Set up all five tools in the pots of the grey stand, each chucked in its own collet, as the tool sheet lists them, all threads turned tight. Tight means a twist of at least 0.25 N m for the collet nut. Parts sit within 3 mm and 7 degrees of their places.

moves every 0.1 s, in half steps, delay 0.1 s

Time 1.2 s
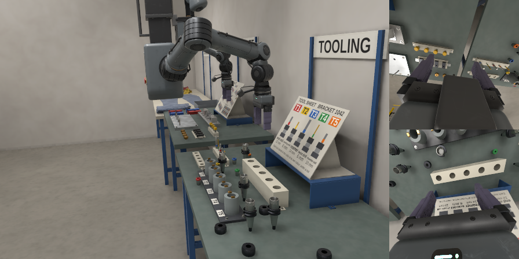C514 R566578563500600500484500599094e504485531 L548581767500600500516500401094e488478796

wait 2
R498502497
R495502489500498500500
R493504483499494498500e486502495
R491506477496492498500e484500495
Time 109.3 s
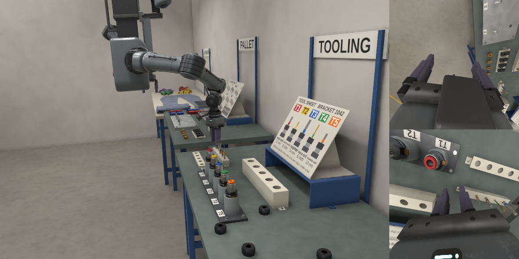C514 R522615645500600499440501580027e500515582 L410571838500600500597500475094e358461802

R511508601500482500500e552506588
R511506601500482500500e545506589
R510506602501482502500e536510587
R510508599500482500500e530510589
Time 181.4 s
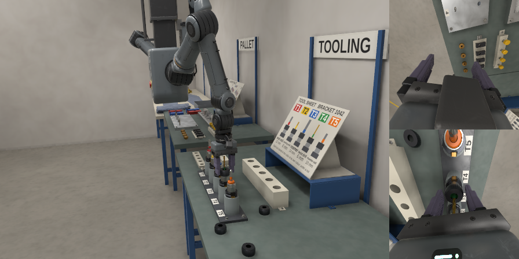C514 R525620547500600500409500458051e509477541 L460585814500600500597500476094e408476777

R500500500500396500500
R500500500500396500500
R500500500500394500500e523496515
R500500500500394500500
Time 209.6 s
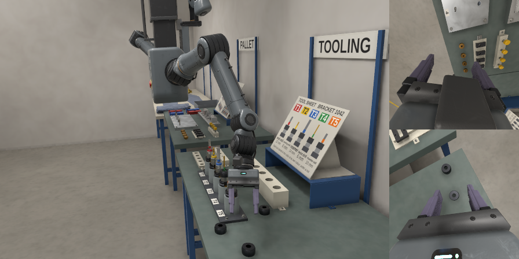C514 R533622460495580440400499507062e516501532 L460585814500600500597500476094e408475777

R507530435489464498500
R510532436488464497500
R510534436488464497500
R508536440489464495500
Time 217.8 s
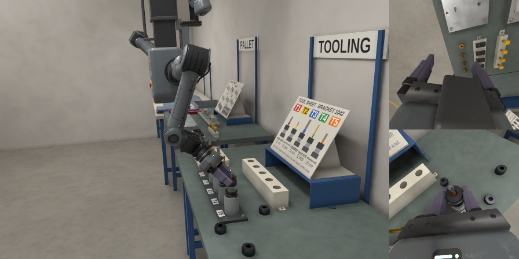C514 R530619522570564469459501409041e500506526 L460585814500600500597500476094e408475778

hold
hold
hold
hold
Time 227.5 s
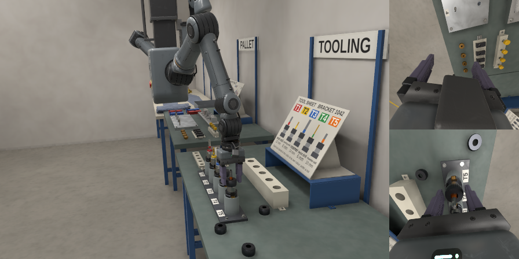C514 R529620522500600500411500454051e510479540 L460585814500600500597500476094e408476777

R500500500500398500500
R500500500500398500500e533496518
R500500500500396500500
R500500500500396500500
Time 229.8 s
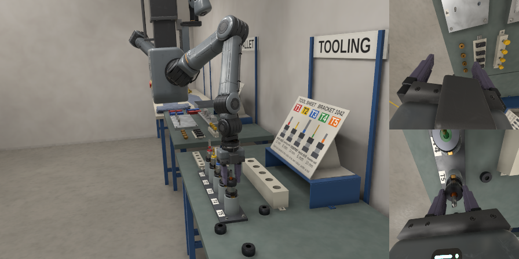C514 R529620522500600500600500510040e536482554 L460585814500600500597500476094e408476777

R500500500500606500500
R500500500500608500500
R502500499499608498500e467492479
R502500499499608498500
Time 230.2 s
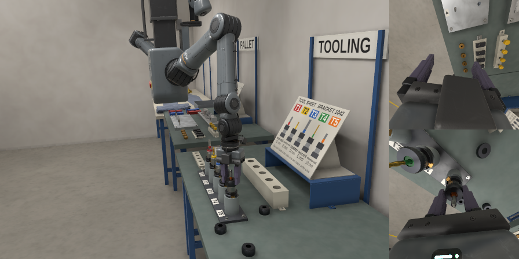C514 R529620523500600500575500434040e528479550 L459585814500600500597500476094e408476777

R502500499500608500500
R502500499500608497500e465496479
R502500499499608498500
R503500498500608500500
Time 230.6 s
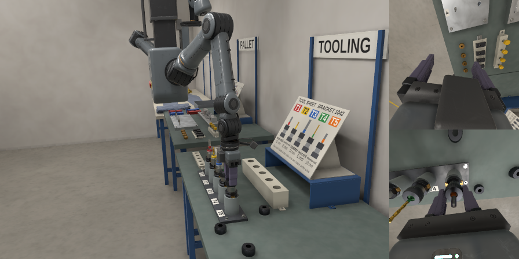C514 R528620523500600500503500400040e521478545 L459585814500600500597500476094e408475777

R503500498499608498500
R503500498499606498500e468502484
R500500497500606500500
R500500497500608500500
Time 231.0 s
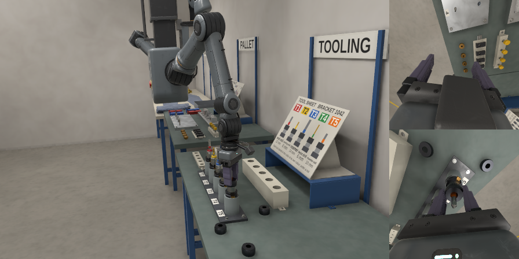C514 R529620523500600500437500423040e515478542 L459585814500600500597500476094e408476777

R500500497500608500500
R500500497500608500500e473506487
R502500499500608500500
R502500499500608500500
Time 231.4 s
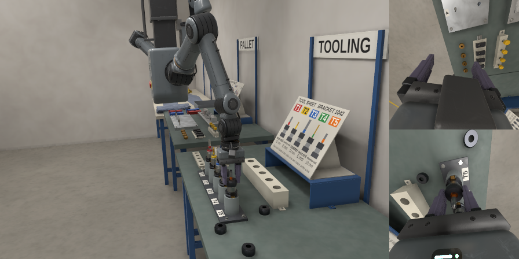C514 R529621523500600501400500495040e508479539 L459585814500600500597500476094e408476777

R502500499500608500500
R500500497500608500500
R500500497499606498500e477508489
R500500497500606500500
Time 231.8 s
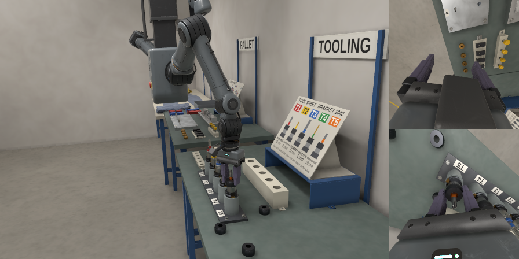C514 R529621523500600500428500570040e501481536 L459585814500600500597500476094e408476777

R502500499500608500500
R502500499499608498500
R500500497500608500500
R500500497500608500500
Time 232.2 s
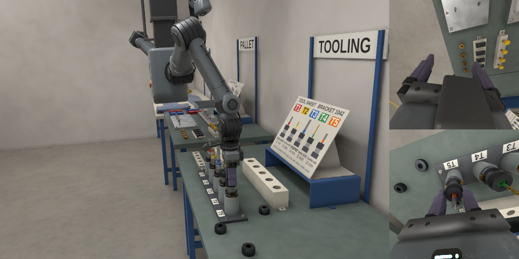C514 R529621523500600500502500600040e496483533 L459585814500600500597500476094e408476777

R500500497500608500500
R502500499500602500511e485508493
R502500499499568498500
R502500499499534498500
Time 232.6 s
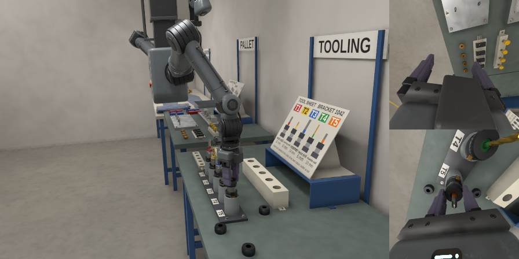C514 R529621523500600500571500571040e491486532 L459585814500600500597500476094e408475777

R500500497500514500500
hold
hold
hold
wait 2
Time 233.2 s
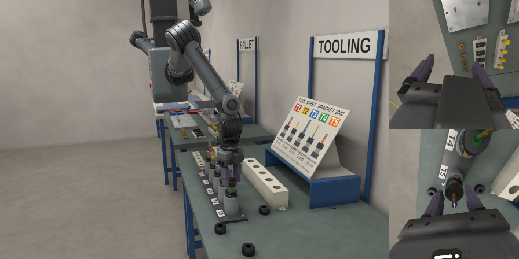C514 R529621522500600500577500563051e491486531 L460585814500600500597500476094e408475777

R498500501500454500500
R498500501500408500500
R501500502500394500500
R503500500500394500500
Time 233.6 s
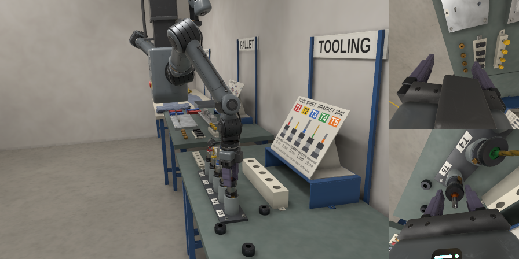C514 R529621522500600500533500594051e493485532 L460585814500600500597500476094e408475777

R500500500500394500500
R500500500500392500500e527486513
R500500500500392500500
R500500500500392500500
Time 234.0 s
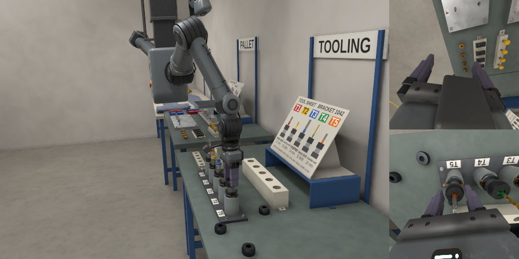C514 R529621522500600500453500588051e499482535 L460585814500600500597500476094e408476777

R499500498500394500500
R500500500500394500500
R500500500499392498500e529490513
R500500500500392500500
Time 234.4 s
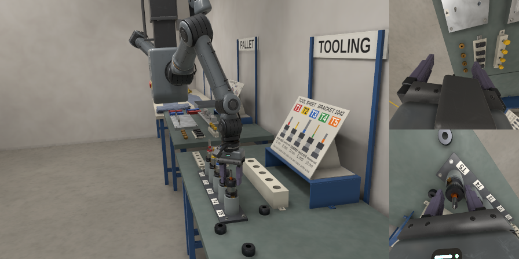C514 R529621522500600500407500536051e503481536 L460585814500600500597500476094e408476777

R500500500500394500500
R500500500500392500500
R500500500500392500500e535494517
R501500502500394500500
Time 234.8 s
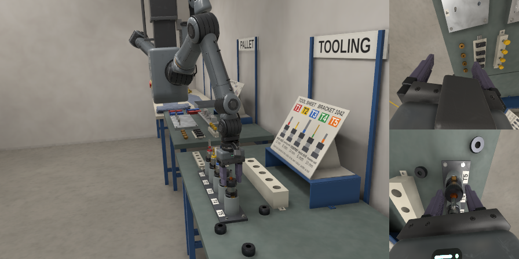C514 R529621522500600500416500446051e511479540 L459585814500600500597500476094e408476777

R500498500500394500500
R500500500500392500500
R500500500500392500500e536500518
R500500500500392500500
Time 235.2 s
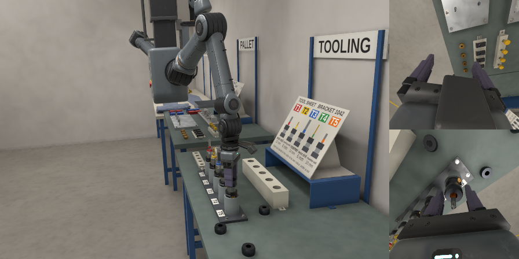C514 R529621522500600500482500402051e519478544 L459585814500600500597500476094e408476777

R500500500500392500500
R500500500500394500500e534504520
R500500500500394500500
R500500500500392500500
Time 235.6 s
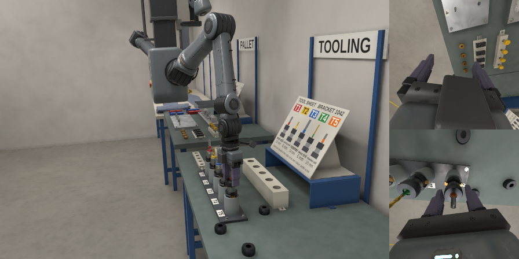C514 R529621522500600500559500420051e526479548 L460585814500600500597500476094e408476777

R500500500500392500500e535508521
R500500500501394502500
R500500500501394502500
R500500500500398500460e533514521
